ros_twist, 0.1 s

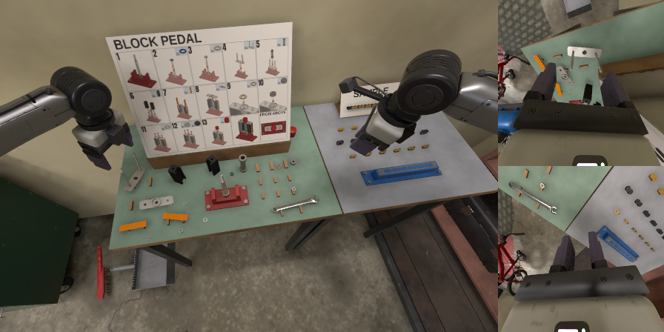R 479 -307 199, 9 10 -99, 76 -65 0, 26. L 578 282 139, -12 15 -98, 88 -44 -17, 75. Base. Head -8 60. Camera 226 -10 601, 49 -7 -87, -14 -99 0

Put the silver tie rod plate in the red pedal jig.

right_twist: {linear: {x: 0.003, y: -0.025, z: 0.000}, angular: {x: 0.13, y: -0.04, z: -0.30}}
right_gripper: {position: 0.026}
left_twist: {linear: {x: 0.005, y: -0.009, z: -0.033}, angular: {x: -0.01, y: 0.07, z: 0.18}}
left_gripper: {position: 0.075}
cmd_vel: {linear: {x: 0.000, y: 0.000}, angular: {z: 0.00}}
head: {pan: 0.00, tilt: 0.00}
